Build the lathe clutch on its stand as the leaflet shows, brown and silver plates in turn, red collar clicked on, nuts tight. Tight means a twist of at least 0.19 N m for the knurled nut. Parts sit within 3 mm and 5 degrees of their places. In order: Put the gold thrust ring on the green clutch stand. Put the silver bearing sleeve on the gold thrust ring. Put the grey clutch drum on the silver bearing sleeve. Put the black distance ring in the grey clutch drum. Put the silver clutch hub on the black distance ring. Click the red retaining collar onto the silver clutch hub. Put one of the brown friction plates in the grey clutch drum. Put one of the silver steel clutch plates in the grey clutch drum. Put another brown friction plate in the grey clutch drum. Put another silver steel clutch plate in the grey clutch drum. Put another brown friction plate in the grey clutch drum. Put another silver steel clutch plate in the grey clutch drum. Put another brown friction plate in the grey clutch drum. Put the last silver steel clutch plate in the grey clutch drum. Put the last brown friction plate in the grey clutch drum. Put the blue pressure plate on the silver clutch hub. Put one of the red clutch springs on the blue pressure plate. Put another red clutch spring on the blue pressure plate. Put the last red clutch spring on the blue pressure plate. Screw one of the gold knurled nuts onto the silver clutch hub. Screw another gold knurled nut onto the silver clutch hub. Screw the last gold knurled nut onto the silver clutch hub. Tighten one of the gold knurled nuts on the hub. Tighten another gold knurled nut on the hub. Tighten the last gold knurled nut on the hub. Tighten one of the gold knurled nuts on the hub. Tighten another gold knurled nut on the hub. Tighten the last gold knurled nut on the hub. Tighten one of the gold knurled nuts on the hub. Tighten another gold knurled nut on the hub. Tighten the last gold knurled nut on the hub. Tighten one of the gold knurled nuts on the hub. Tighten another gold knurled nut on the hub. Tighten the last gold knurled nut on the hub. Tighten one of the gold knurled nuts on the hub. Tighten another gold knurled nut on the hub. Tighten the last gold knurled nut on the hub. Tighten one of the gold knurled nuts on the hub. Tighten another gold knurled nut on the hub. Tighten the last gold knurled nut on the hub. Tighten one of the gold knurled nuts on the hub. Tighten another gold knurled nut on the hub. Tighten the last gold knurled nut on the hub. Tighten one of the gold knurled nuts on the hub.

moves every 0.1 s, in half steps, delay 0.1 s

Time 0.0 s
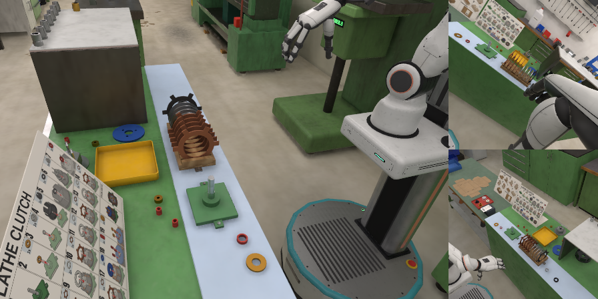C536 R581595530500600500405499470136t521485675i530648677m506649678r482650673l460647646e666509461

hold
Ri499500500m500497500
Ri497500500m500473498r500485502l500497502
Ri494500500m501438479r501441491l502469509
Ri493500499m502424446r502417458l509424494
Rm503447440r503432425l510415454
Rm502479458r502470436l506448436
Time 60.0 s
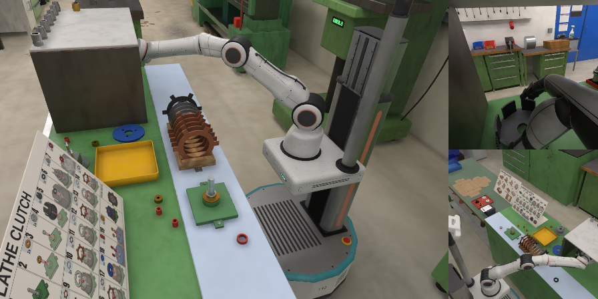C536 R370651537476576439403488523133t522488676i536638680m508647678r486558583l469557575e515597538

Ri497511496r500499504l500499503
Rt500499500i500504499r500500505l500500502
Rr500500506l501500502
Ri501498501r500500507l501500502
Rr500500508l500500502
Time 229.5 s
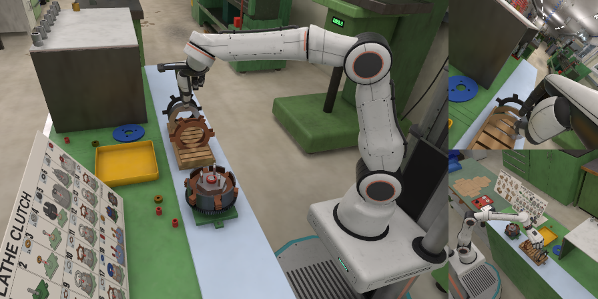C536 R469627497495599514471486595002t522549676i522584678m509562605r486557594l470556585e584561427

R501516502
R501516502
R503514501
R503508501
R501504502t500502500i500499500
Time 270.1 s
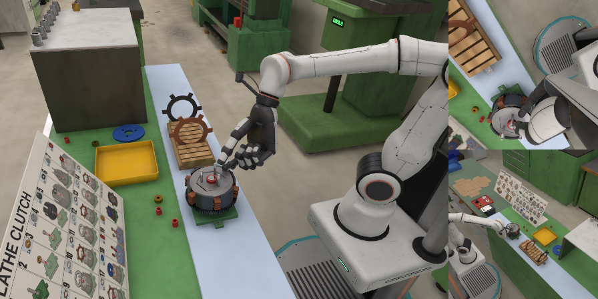C536 R505634418433541438538591518001t521549676i523580677m509562605r486557594l470556584e632556411

R523482524i499503501
R533492533i500500501
R525500523i500499500
hold
hold
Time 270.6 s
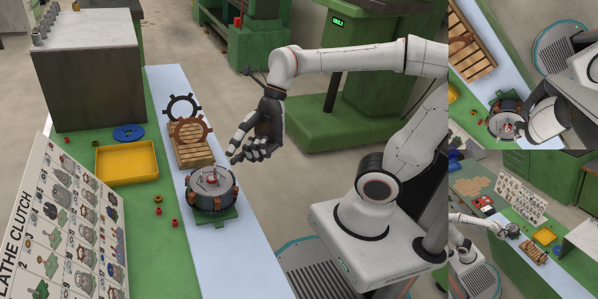C536 R511631424433541438538591518003t521549676i522584679m509562605r486557594l470556584e635557407

R498500501
R498500501
R496506495
R489510487
R477508476
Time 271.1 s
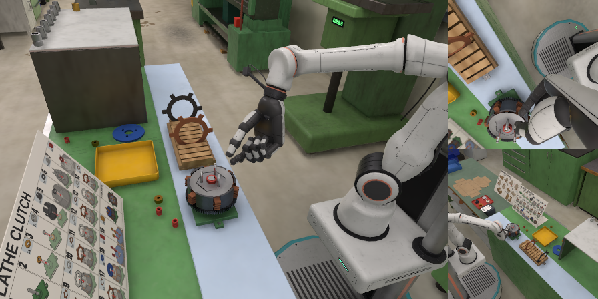C536 R510632423433541438538591518002t521549676i522583678m509562605r486557594l470556584e634557408

R470502468
R478500478
R494502494
R501506502
R501510502
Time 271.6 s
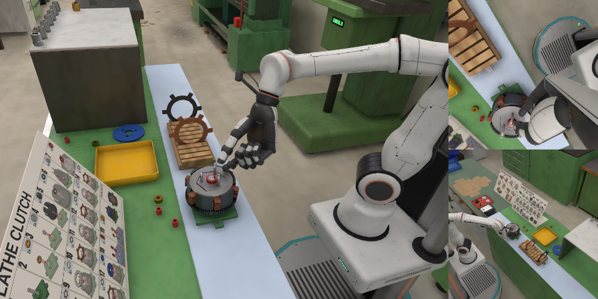C536 R505633418433541438539590518002t521549676i522583678m509562605r486557594l470556584e632556411

R503508501
R503504501
R502502499i499505501
R501502497
R499502498i499507502
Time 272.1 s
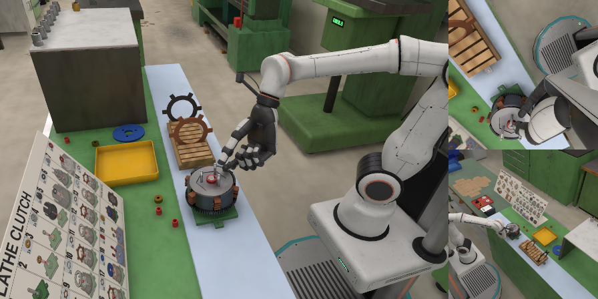C536 R505634418433541438538591518000t521549676i523579677m509562605r486557594l470556584e632556410

R496502499i499508502
R496502501i499509502
R499502504i499508502
R501502504i499508502
R504502501
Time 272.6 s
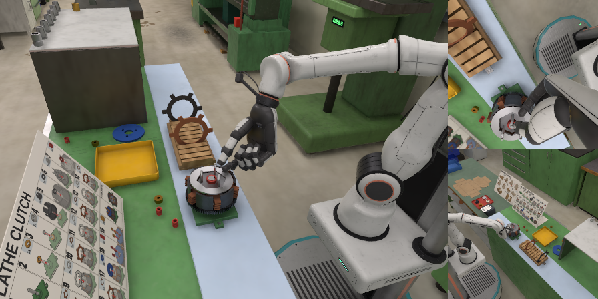C536 R505634418433541438538591518002t521549676i523582678m509562605r486557594l470556584e632556411

R504508499
R499514498i498507502
hold
R500504500
R503492501
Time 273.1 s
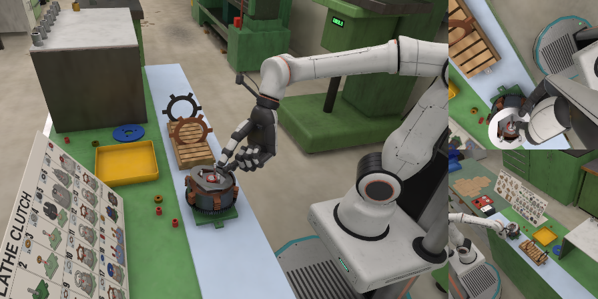C536 R505636418433541438538591518001t521549676i523582678m509562605r486557594l470556584e632556411

R509480507
R523482524
R535494534
R526498525i500497499
Ri501495498
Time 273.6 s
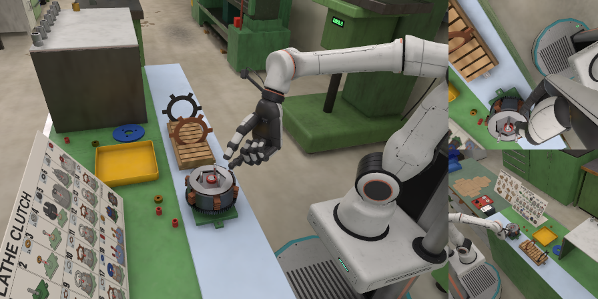C536 R510633423433541439538591518005t521549676i521589680m509562605r486557594l470556584e634557408

Ri501495498
hold
Rt500501500i500497500
R503490503t500504500i500497500
R506480506502498499500i500496500
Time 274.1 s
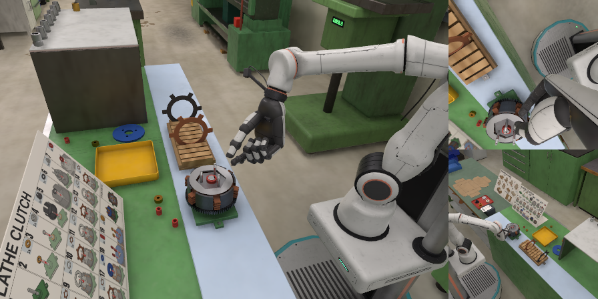C536 R511632424433541438538591518002t521549676i522583678m509562605r486557594l470556584e634557407

R505470507506492500500t500501500i500499500
R499468504513484502500t500507498i501492498m500500499r500500499l500500499
R496474499522474501500t500501500i500499500m500500501r500499500l500499500
R490484497530466500500t501506498i501494498m500500499r500500499l500500499
R487490494535458503500t501514496i502487495m500500496r500501496l500501497
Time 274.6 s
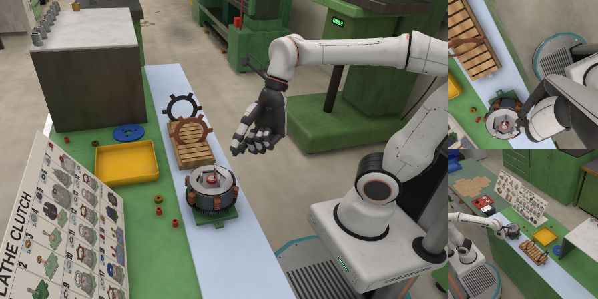C536 R512626425440547435535588532000t521556675i523576677m509562605r486557593l470556584e635557408

R487494492537456504500t500499500i500500501m499500500r500500501l501500500
R486496490537456504500t500499500i500500501m500500496r500501497l501500497
R485496488539456501500t499496501i499504501m500500503r500500503l500500502
R485496488539458501500t500498501r500500502l500500502
R485496486537458504500
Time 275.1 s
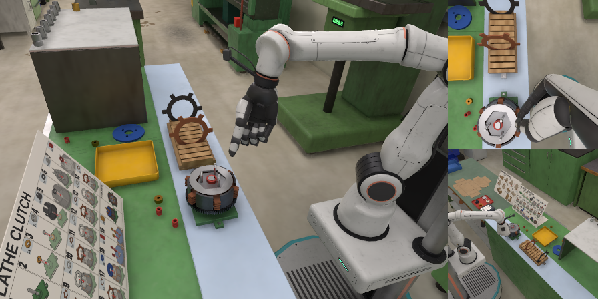C536 R510626423467570437512570571000t521555675i523576678m509562602r486558591l470556582e632556413

R487496486535456503500
R487496486537456502500
R487498487537458504500
R488498485537458504500
R490498484535458503500
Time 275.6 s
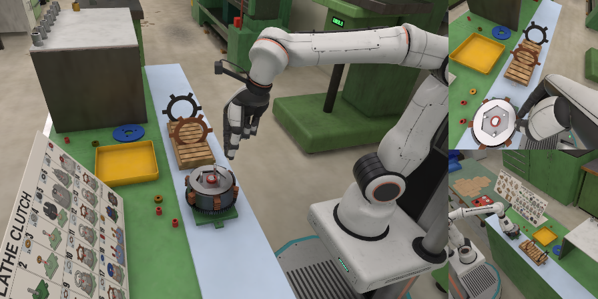C536 R507626420488590457476539589000t521554676i523579678m509562605r486557594l470556585e630556417

R490498484535456503500
R490500484535458503500
R492502484535460503500
R494512487528466501500
R495520491522474501500
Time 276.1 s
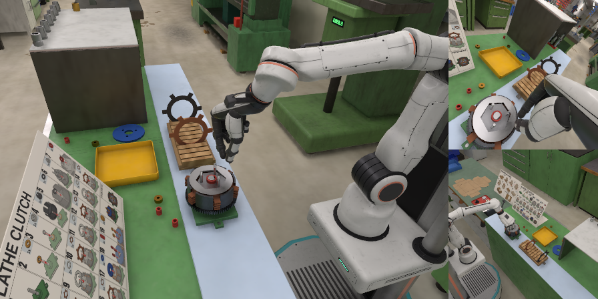C536 R505626418499599489440508579000t521554676i523579678m509562605r486557594l470556585e631556420

R498530494511486502500
R499532498505494502500
R500528500
R501520502
hold
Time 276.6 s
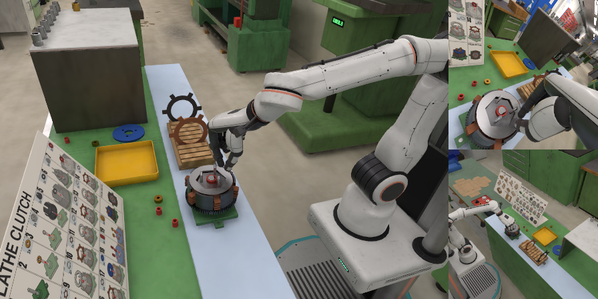C536 R504634417499600501429499571000t521554676i523579678m509562605r486557594l470556585e631556421

hold
hold
R502502499
R500506500
R500510500
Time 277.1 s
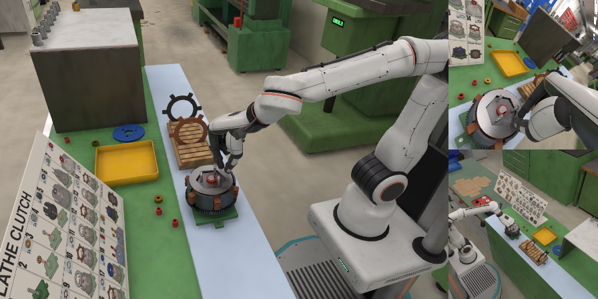C536 R504635417498600500430499571000t521554676i523579678m509562605r486557594l470556585e631556421

R501510502
R503506501
hold
R502506499i500501501
R501506497
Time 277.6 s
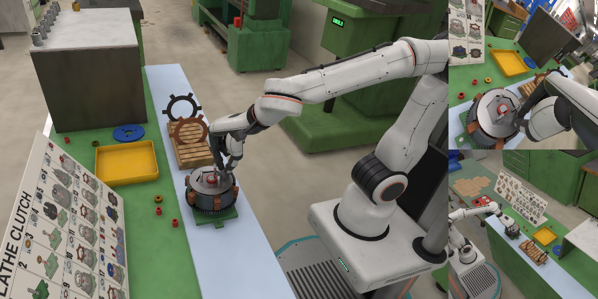C536 R504636417498600500430499571000t522554676i523579678m509562605r486557594l470556585e631556421

R499506498
R496506499t500498501
R497506503
R499508504t501498502i500501500
R503508503t501498501
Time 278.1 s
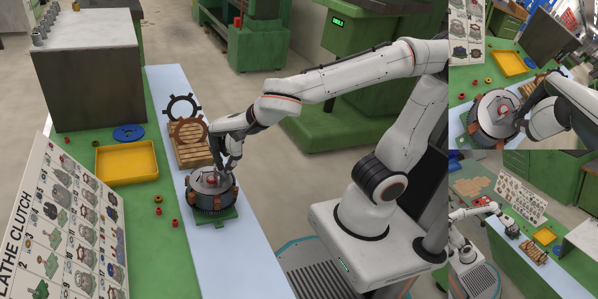C536 R504636417498600500430499571000t520554676i523578678m509562605r486557594l470556585e630556421

hold
R502516499
R499522498i499501500
R499520498
R500508500
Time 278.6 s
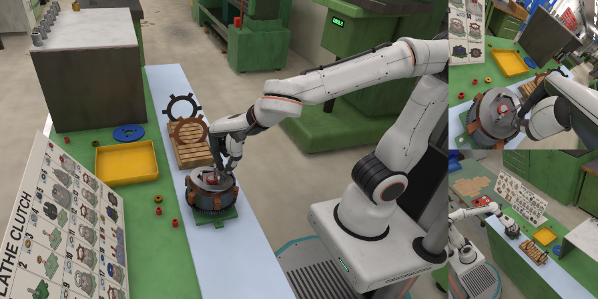C536 R504638417498600500430499571000t521554677i523579678m509562605r486557594l470556585e630556421

R503490501
R503468501
R500440500
R500430500t500501500i500499500
R500454500
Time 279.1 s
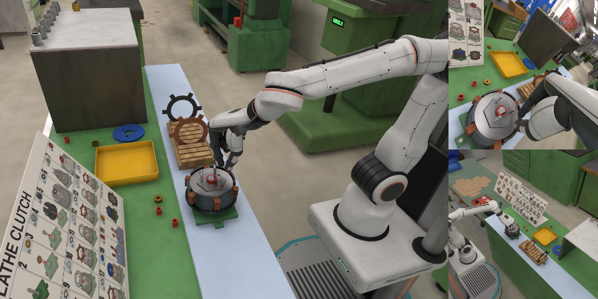C536 R504631417498600500430499571000t521553677i523580678m509562605r486557594l470556585e632556421

hold
hold
hold
R498496518497502503500t500499500i500502500
R495492540494506508500t500496500i500505500
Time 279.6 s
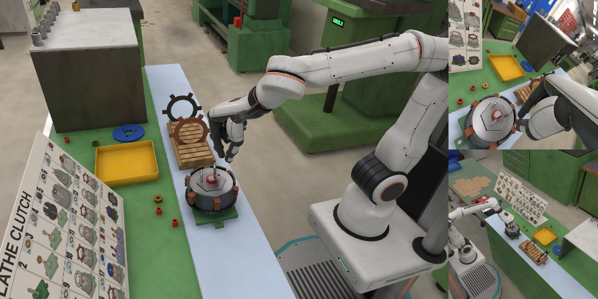C536 R504625417498600500430499571000t521554677i523579678m509562605r486557594l470556585e632556421

R490486569491514516500
R486482594488520521500
R483480616487526524500i499501500
R481478623486528526500
R481482629486530528500
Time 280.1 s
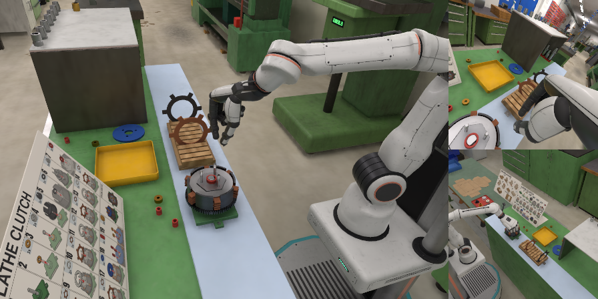C536 R500621437484598491441497581002t521550677i523584678m509562605r486557594l470556585e637557417

R481486627486530528500
R480496619488528527500
R479504611490528525500
R479516581494522519500
R482524551498516513500
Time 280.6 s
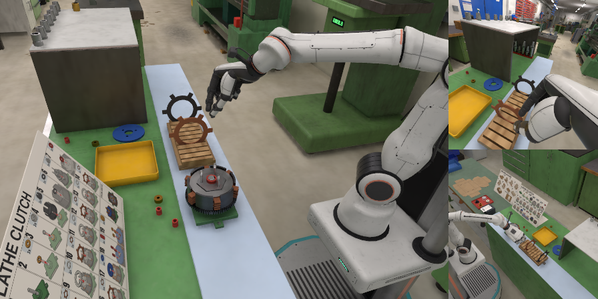C536 R493618470458589484464499593002t521550677i522583678m509562605r486557594l470556585e630556411

R485524524500510506500
R490518508
R496508499
hold
R500500500501500502500
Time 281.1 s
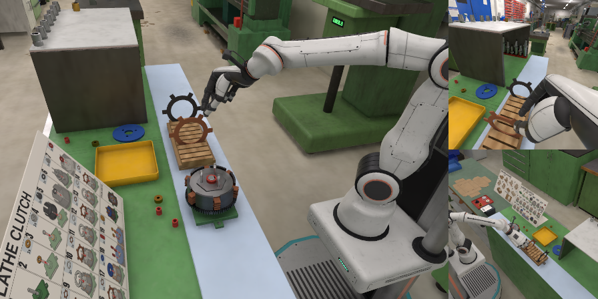C536 R489623477452586486471499596002t521550677i522584678m509562605r486557594l470556585e626555412

hold
hold
R497504499
R493510498
R490516497
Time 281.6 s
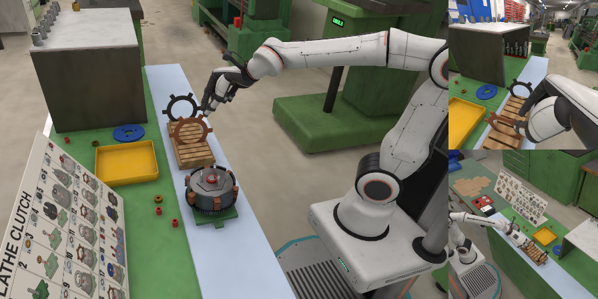C536 R488623477451586486471498596002t521550677i522584678m509562605r486557594l470556585e626555412

R492516494
R492514496
R493512498
R496508499
R497504499
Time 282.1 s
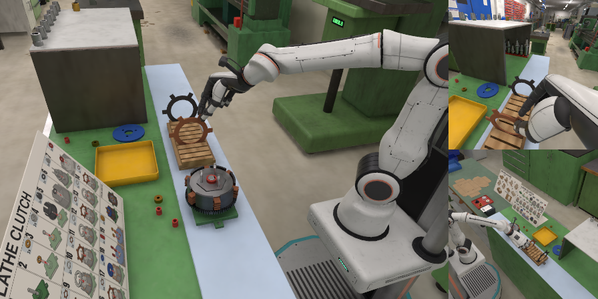C536 R486628476451586486471498596002t521550677i522584678m509562605r486557594l470556585e623555414

hold
hold
hold
Rt500507499i501495500
hold
Ri501494500
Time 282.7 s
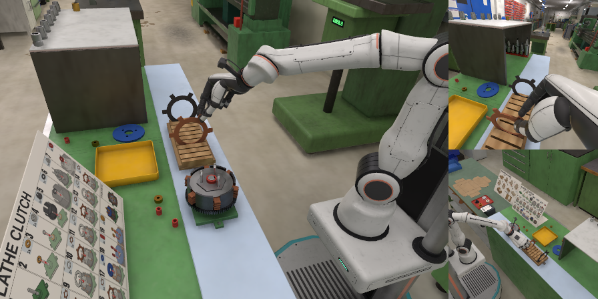C536 R485628476451586486471498596000t521553677i523581679m509562605r486557594l470556585e623555414

Rt500504500i501494500
Rt500505499i501493498
Rt502518493i503481492m500500496r500500497l501500497
Rt503531486i505470485m500499495r500500496
Rt504533484i506467483r500500496l501501496
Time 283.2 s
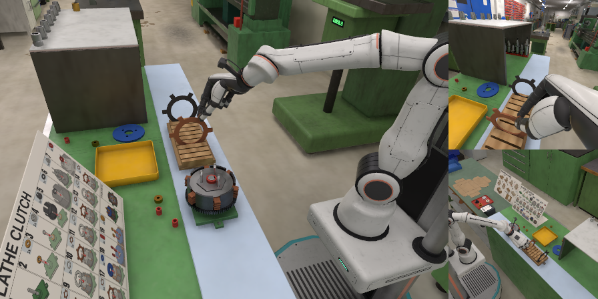C536 R485628476451586486471498596000t522557676i523576678m509562603r486557592l470556583e623555414

Rt504534485i506467484m500500495r500500496l501501496
Rm500500495r500500496
Rm500500496r500501496l500501497
Rm500500496r500501496l500501497
R502498499t504533485m500500496r500501496l500501497
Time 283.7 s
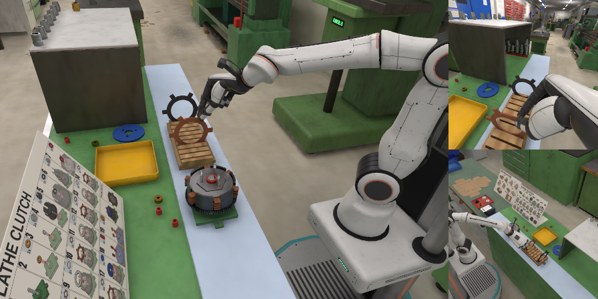C536 R485628476451586486471498596000t522558676i523576678m509561596r486558586l470557577e623555414

hold
R502496499m500501496r499501497l500501497
hold
Rm500501497r500502498l500501498
hold
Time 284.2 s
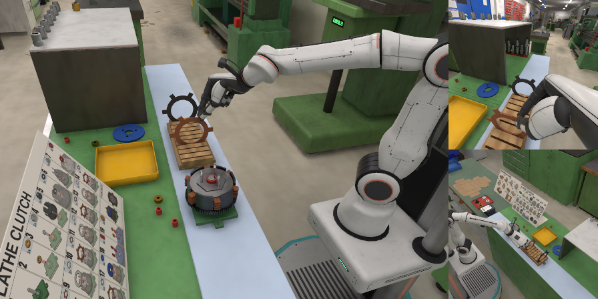C536 R485628476451586487471498596000t522558676i523576678m509563590r486559581l469559573e623555414

Rm500501499r500502498
R502492499
R502484499
R502472499
R501460497497500499500
R504450492491504499500
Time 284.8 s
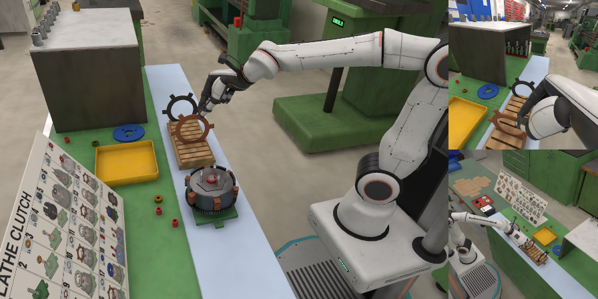C536 R486624476451586486471499596000t521558676i523576678m509564589r486561579l469559572e624555413

R507450485481508500500
R512458473468512500500
R517468462457516498500
R518476454448520497500
R519482451444520498500
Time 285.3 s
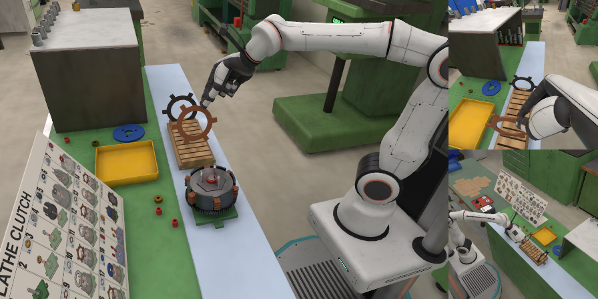C536 R489613468449580469482525595000t520558676i523576678m509564589r486561579l469559572e625555413

R521488450442520497500
R523490450442518497500
R522494448442516497500
R525498445442516497500
R527506444442516497500
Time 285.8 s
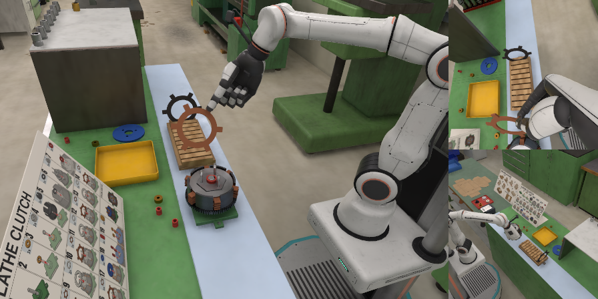C536 R494609452441557442500571570000t520558676i523576678m509564589r486561579l469559572e625555412

R530512441442516497500t507533486
R535524435441516495500
R540536431440514493500
R545550427442514492500
R545560427449512492500
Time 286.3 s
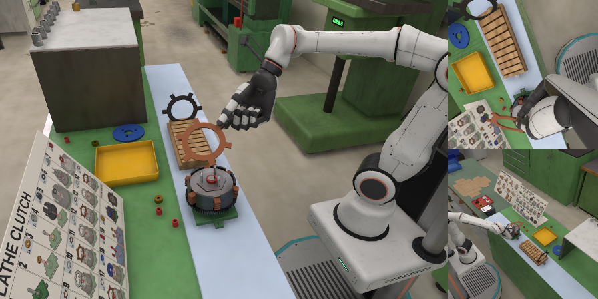C536 R503613433432523431511597522000t520558676i523576678m509564589r486561579l469559572e629556408

R537564443461508492500
R528566459473506490500
R517560475488502489500
R507548489499500492500
R501530497504500494500
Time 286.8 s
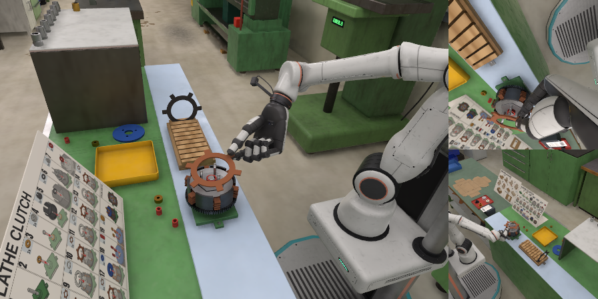C536 R510629421428510432518598496000t520558676i523576678m509564589r486561579l469559572e632557405

R500518500
R500506500501500497500
Rt508534484
hold
hold
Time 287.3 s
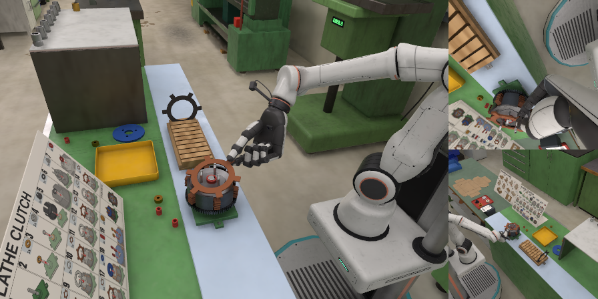C536 R510633421428514432521598497000t521558676i523576678m509564589r486561579l469559572e631557406

R499502503493502505500
R499506503488506508500
R500506500492504507500
hold
hold
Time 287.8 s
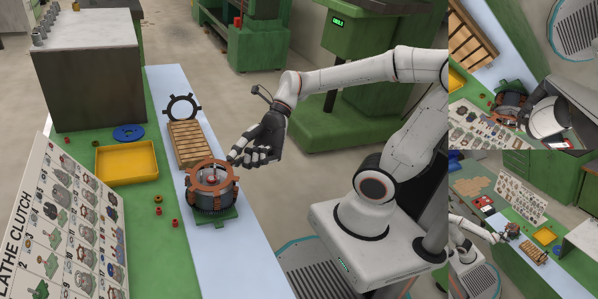C536 R509633421426507433517598492000t521558676i523576678m509564589r486561579l469559572e630557406

hold
hold
hold
R498500501
hold
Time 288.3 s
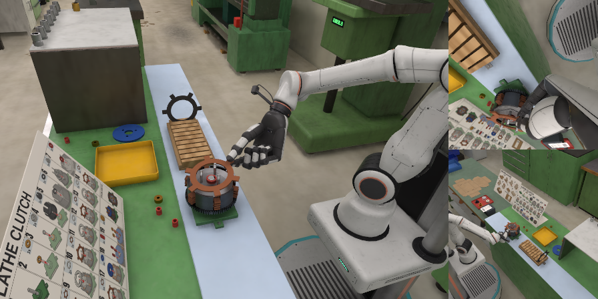C536 R509633421426507433517598492000t521558676i523576678m509564589r486561579l469559572e631557406

hold
hold
R500502500498500501500
R499504498
R499506498499500503500
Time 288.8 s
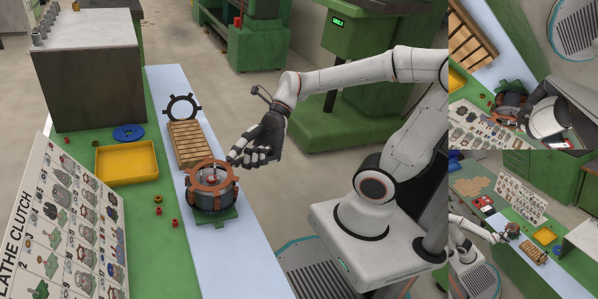C536 R509634421426507433517598491000t521558676i523576678m509564589r486561579l469559572e630557406

R502506499
R503506501
R500506500
R499506498t509534485
R501504497
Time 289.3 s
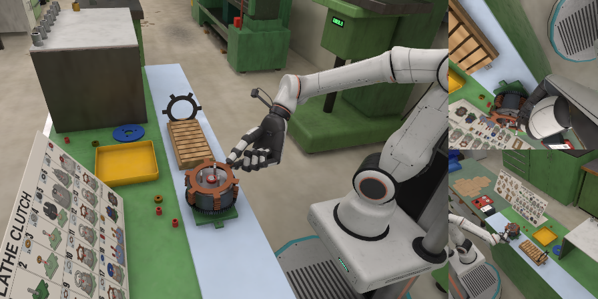C536 R509636421426506433516598491000t521558676i523576678m509564589r486561579l469559572e629556406

hold
R498500501
R496500501
R497502503
R501502504
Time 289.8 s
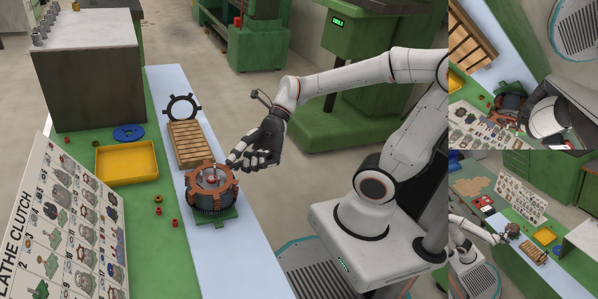C536 R509637421426506433516598491000t521558676i523576678m509564589r486561579l469559572e629556407

hold
R503500501
R504502499
R503502497
hold
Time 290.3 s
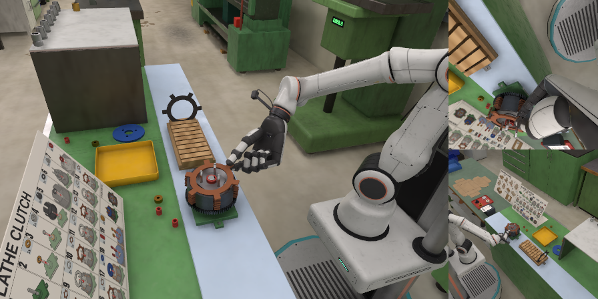C536 R509637421426506433516598491000t521558676i523576678m509564589r486561579l469559572e629556407

R497500499
R498500501
hold
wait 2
R501500502t505518494i503483494
R503500503t500499500i500499500
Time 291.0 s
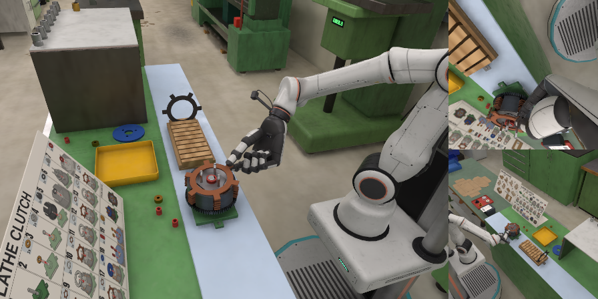C536 R509637421426506433516598491000t521558676i523576678m509564589r486561579l469559572e629556407

R506500506i500501500
R509498507t500499500i499501500
R512498511t501499499i500501499
R513498513t500501499i500499499
R516494516t500495500i499504499m500499502r500499501l500499501
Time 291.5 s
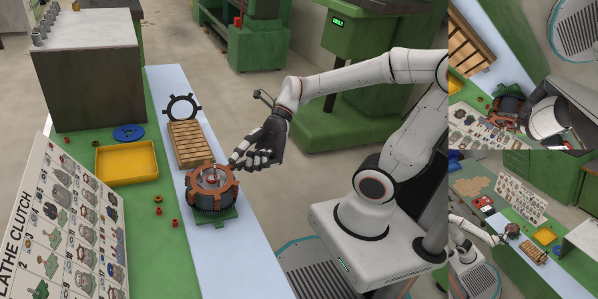C536 R511637423426506433516598491000t521555676i523579678m509564589r486561579l469559572e629556406

R516492516i499506500m500497505r500500505l501498505
R510494509t500495501m500496507r500498505l500498504
Ri500502501m500499509r500497509l501498507
R500500500r499499506l500499505
Rm500500505r499500505l500500504
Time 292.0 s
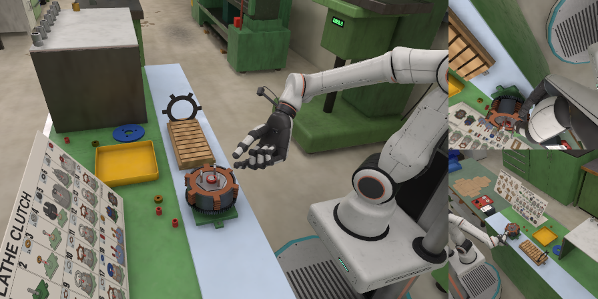C536 R514636426426506433516598491001t521550677i523584678m509561599r486557588l469556579e629557405

Rm499500503r500500503l501500502
R503496503m499500503r500500503l501500502
R506494506m500501503l501500502
R509492507r500499502l500500502
R510490509m500501502
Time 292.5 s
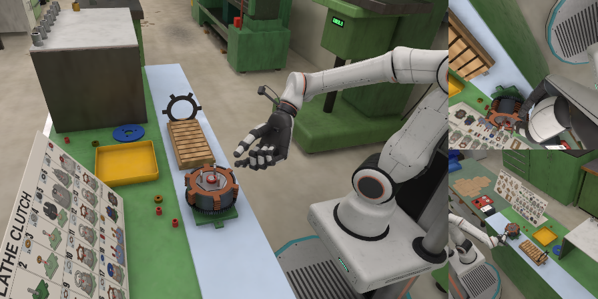C536 R515636427426506433516598491001t521550677i523584678m509561604r486558593l469556583e629557404

R507490508l501499501
R506494506
R504496505
R501498502
hold
